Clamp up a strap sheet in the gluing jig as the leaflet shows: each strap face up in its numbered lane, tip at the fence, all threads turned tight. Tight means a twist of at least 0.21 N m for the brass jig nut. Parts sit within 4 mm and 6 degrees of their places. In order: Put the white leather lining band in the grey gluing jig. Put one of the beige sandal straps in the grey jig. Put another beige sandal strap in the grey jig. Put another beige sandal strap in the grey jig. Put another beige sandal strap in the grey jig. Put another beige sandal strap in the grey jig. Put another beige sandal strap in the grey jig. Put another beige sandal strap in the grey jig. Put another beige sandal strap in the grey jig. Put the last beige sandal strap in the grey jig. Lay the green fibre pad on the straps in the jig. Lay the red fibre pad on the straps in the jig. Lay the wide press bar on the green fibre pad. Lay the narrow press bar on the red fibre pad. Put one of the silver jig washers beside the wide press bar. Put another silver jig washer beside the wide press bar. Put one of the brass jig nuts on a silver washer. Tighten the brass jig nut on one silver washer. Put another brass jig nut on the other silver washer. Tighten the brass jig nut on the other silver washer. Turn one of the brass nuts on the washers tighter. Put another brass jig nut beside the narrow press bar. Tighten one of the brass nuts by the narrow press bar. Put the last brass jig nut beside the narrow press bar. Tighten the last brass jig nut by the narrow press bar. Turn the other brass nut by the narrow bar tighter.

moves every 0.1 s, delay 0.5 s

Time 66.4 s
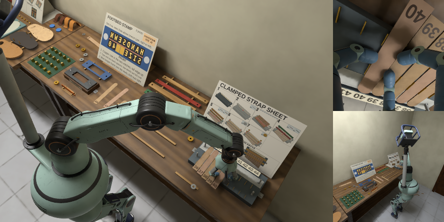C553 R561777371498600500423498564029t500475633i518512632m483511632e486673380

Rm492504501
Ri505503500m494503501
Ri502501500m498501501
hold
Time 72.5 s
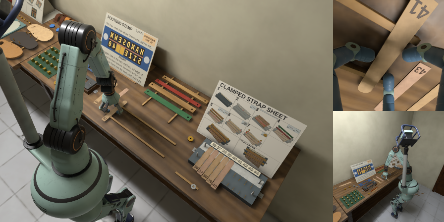C553 R426782467500600500423500564034t500475633i522513633m478513633e422638436

hold
hold
R500496500
R500492500
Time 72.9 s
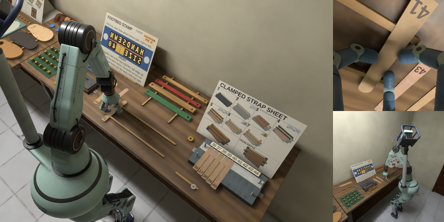C553 R426782467500600500423500564031t500475633i520512632m481512633e422638436

R500489500
R500488499
R500485500
R501480499
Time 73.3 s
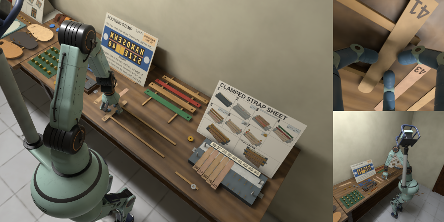C553 R426782467500600500423500564030t500475633i519512632m482512632e421638435

R506469496
R513462490
R528470480
R542484470
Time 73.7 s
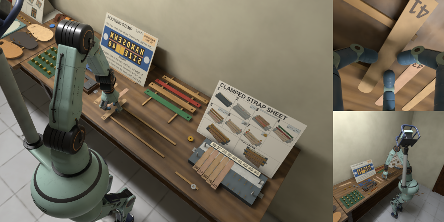C553 R426777467500600500423500564029t500475633i518511632m482511632e420634430

R548494466
R549499465
R549501464
R549501464
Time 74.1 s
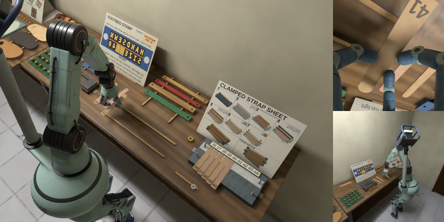C553 R430764464500600500423500564029t500475633i518511632m482511632e419626416

R549500464
R550500464
R550501464
R550501464
